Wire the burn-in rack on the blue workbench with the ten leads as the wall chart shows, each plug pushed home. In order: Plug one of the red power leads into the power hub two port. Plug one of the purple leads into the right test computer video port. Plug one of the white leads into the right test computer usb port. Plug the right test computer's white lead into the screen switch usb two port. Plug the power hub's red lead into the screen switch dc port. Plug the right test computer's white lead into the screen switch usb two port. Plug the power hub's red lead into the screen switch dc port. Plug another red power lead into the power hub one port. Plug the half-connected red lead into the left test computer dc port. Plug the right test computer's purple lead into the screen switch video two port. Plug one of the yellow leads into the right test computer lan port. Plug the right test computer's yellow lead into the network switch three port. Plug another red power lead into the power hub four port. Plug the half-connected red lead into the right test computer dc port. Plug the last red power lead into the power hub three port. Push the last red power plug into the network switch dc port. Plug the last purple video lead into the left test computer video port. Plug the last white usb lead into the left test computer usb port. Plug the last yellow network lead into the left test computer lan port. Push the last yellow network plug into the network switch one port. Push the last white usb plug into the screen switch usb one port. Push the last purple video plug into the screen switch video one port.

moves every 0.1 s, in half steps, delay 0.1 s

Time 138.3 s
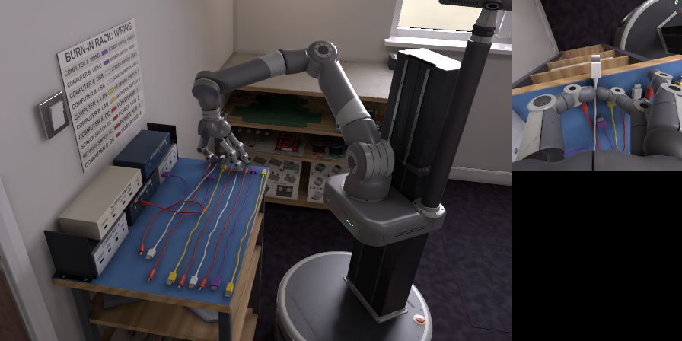C532 R471687565513599495592486463000t500487658i530594676m500507661r470595676e556601593

R500500500t500504498
Rt500503499i500503499m500495497r500503498
Ri500507497r500506497
Ri500509496r500508496
Ri500508496r500508496
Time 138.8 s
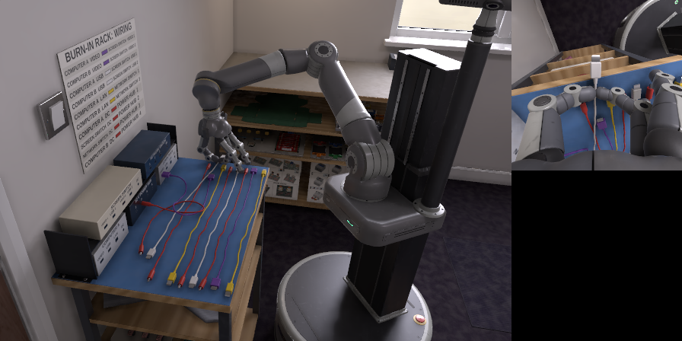C532 R471687565513599495592486463000t500487658i530600674m500507661r470600674e556600592

hold
Ri500504498r500504498
Rt500500499i500508495m500499498r500508495
Rt500496499i500514490m500506498r500515489
Rt500494500i500514489m500510499r500515489
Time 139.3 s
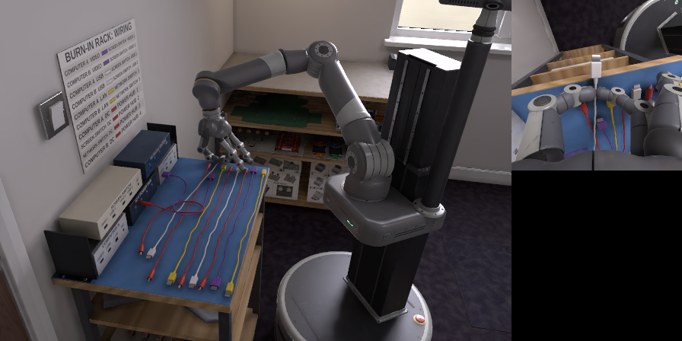C532 R471687565513599495592486463002t500485657i530615665m500510660r470615665e556600592

Rt500494500i500513490r500513490
hold
hold
Rm500501500
R500494500
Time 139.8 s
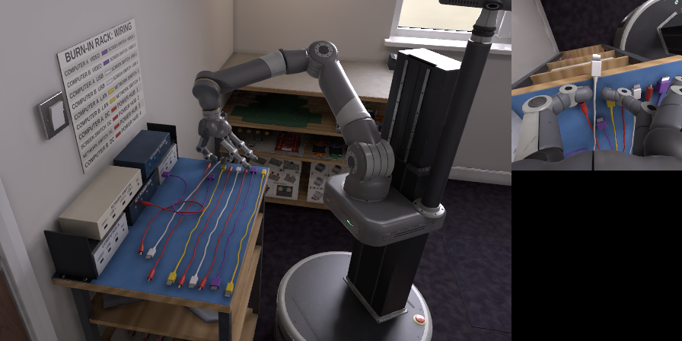C532 R471687565513599495592486463014t500480657i530625657m500517660r470625657e556600592

R500474500
R500452500e508482490
R500436500500504500500e509494499
R501438503500518500500e508514515
R503460505502546501500e515518520
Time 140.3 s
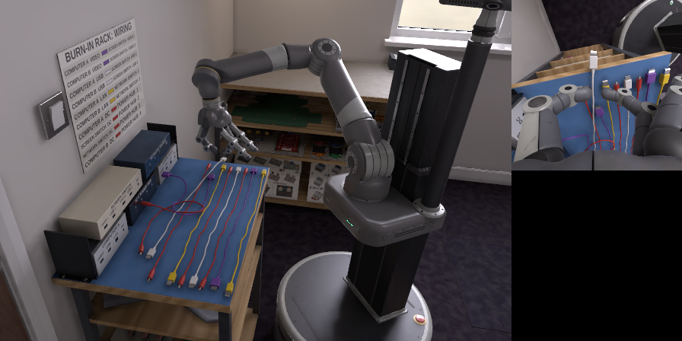C532 R471673565512599494588487454014t500480658i530625657m500517660r470625657e559599593

R501482509503572503500e522508516
R503492509503582503500e525504513
R505496510502584501500e528502511
R503498509502584501500e527500509
R503498509504584501500e526496504
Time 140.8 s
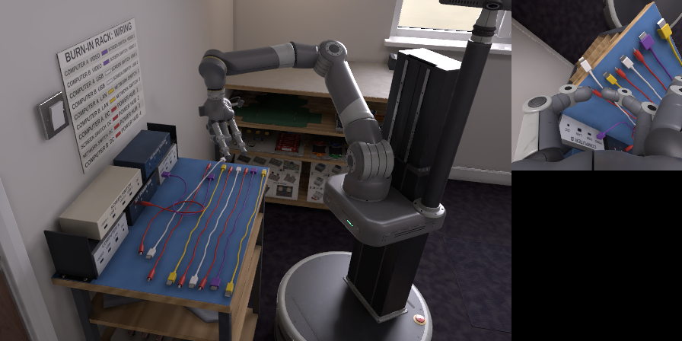C532 R472671567503600491528490405014t500480658i530625657m500517660r470625657e565600596

R503496509504584501500e525494502
R504496508504584501500e521492501
R504496508504584499500
R503496509504584499500e515488494
R503498509504584499500e510490495
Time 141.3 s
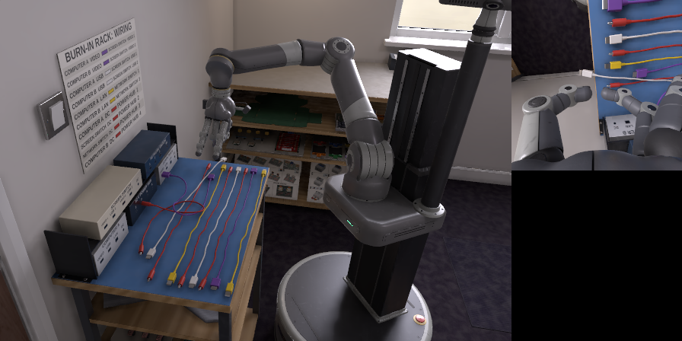C532 R473670570498600495457494410014t500480658i530625657m500517660r470625657e571597595

R503498509503584499500e507486492
R502496507503584497500e503484491
R501496509501584496500
R501496509501584496500
R501498509501582496500e497488489
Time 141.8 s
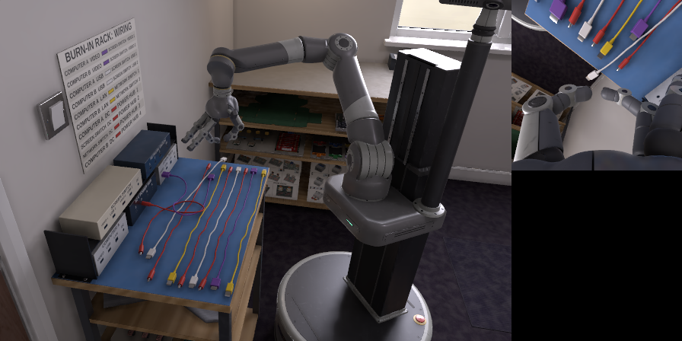C532 R473670572498600499404498470014t500480658i530625657m500517660r470625657e571593592

R502502507501576498500e498494493
R502508507501562498500
R501520503501536498500
R500528500500512500500
R500520500
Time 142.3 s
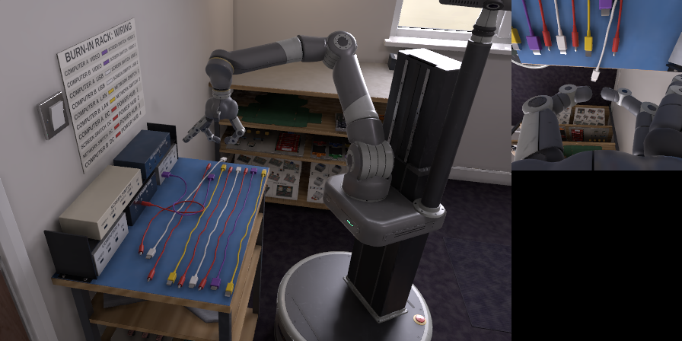C532 R473674574500600500401500517014t500480658i530625657m500517660r470625657e570593591

R500506500500500500500
hold
R500498500
hold
hold
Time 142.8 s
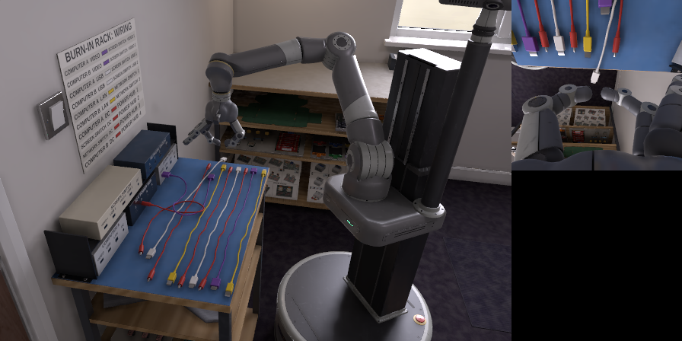C532 R474674574500600500401500517014t500480658i530625657m500517660r470625657e570593591

Rt500496505m500505504
Rt500477517m500523515
Rt500453522m500550520
Rt500441514m500557513
Rt500453504m500548502
Rt500471497m500527497
